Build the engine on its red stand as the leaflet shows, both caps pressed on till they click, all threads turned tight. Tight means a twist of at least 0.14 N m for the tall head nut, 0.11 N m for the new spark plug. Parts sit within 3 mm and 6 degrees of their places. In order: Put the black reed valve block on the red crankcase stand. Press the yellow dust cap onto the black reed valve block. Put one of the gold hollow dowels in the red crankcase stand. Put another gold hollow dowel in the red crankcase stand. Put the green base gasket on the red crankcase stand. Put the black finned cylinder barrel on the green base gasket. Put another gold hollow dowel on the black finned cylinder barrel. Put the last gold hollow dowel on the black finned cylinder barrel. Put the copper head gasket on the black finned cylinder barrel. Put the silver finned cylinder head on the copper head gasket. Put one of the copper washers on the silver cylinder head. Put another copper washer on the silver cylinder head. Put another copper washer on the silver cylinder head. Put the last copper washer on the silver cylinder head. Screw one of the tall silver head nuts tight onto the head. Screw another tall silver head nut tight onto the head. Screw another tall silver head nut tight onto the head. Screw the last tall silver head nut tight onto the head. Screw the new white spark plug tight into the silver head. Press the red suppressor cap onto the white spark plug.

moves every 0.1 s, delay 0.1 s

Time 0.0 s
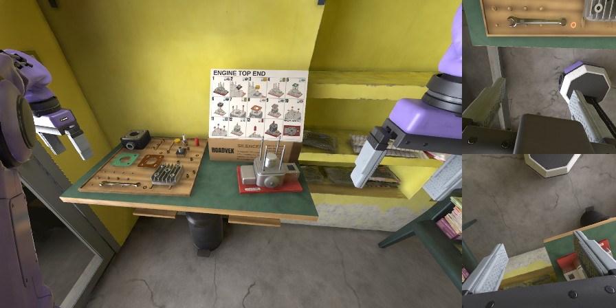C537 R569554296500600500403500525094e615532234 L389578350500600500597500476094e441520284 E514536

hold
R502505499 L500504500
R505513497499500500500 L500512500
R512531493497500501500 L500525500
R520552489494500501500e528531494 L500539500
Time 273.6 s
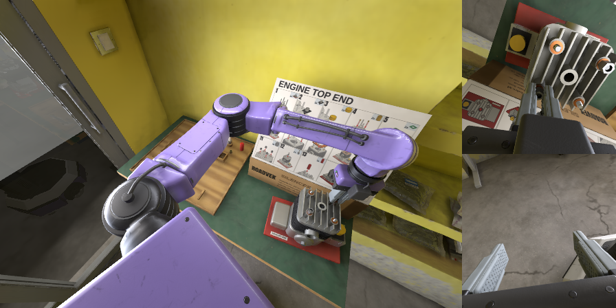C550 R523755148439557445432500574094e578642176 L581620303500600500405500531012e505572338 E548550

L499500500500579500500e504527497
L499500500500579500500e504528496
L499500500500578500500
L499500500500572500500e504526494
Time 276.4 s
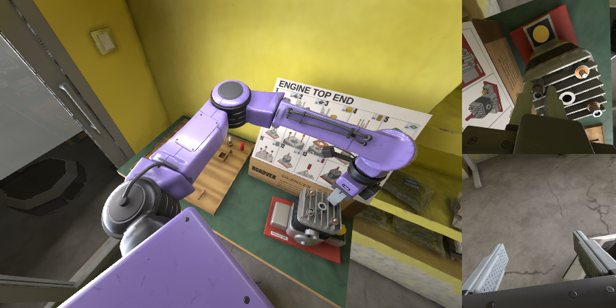C550 R523754148439557445432500574094e579642176 L581620303500600501423500436021e504561337 E548550

L500500500500422500500e499473491
L500499500500421499500
L500499501500421499500e499474489
L500499500500421499500
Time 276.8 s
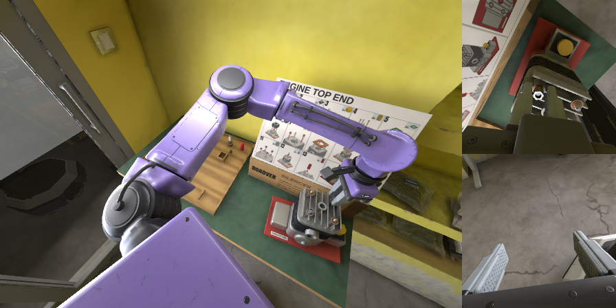C550 R523754148439557445432500574094e579642176 L581620303500600501499501400021e504552334 E548550

L500500500499422500500e501475486
L500500500499422500500
L500500500499422500500e502474482
L500499500500428500500
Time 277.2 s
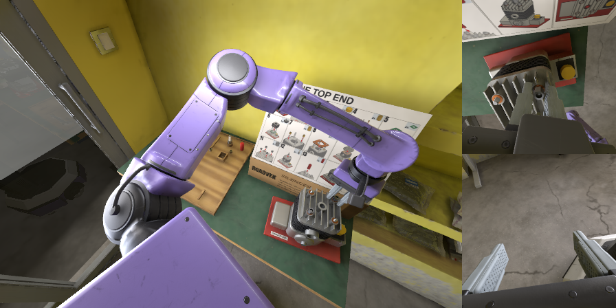C550 R523755148439557445432500574094e578642176 L581620303500600500576500435021e505543329 E548550

L500499500500440500500e501481484
L500499500500457500500
L500500501500475500500
hold
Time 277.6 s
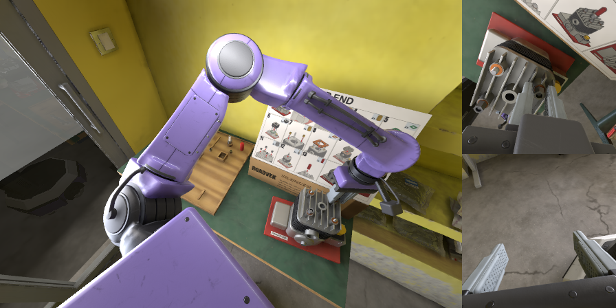C550 R523755149439557445432500574094e578642176 L581620303500600500600500500021e505536324 E548550

hold
hold
hold
L500500499500501500479
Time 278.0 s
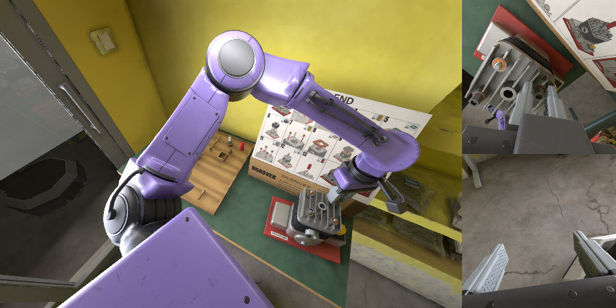C550 R523755148439557445432500574094e579642176 L581620304500600500599500510021e505535323 E548550

hold
hold
L499500500500500500500
L499500500500502500500
L499500500500512500500
